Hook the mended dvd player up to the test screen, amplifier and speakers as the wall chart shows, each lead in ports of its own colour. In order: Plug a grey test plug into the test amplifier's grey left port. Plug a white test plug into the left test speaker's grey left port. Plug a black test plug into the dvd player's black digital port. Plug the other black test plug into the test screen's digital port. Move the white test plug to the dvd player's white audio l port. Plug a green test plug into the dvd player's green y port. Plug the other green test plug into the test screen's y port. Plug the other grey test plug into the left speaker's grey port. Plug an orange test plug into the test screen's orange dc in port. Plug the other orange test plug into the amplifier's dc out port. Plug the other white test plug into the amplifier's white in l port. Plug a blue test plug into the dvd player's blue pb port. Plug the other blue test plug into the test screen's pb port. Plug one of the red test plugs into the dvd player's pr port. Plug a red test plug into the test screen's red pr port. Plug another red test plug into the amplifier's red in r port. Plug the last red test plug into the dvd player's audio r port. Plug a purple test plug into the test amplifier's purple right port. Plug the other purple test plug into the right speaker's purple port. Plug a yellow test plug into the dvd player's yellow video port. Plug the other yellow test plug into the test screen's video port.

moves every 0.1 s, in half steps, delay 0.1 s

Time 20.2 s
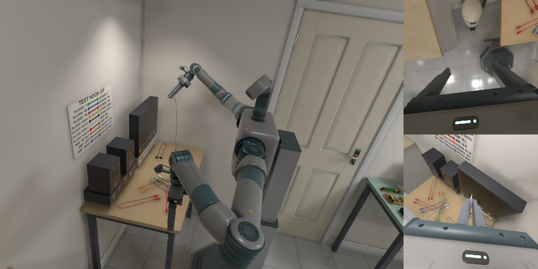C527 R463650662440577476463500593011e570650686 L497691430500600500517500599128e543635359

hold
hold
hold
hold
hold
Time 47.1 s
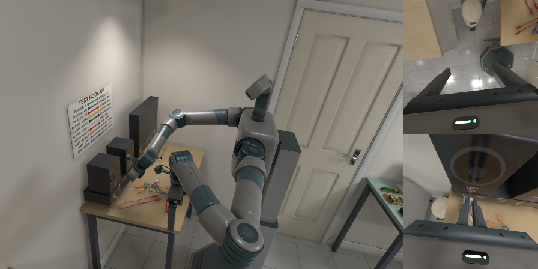C527 R415748534446584509517500599010e486659599 L497691429500600500517500599128e543636359

R500498502
R495498503
R491498503
R489498502
R489498504
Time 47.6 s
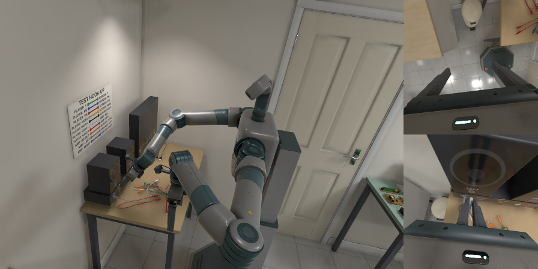C527 R413748534446584509517500599010e485659598 L497691429500600500517500599128e543636359

R489498504
R489498504
R489498502
R489498504
R489498504
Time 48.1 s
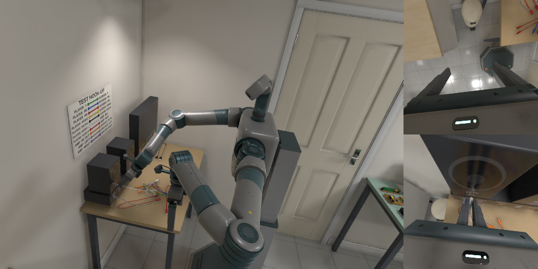C527 R411748534446584509517500599010e485659597 L497691429500600500517500599128e543636359

R487498504
R485498505
R485498505
R483498505
R479496506
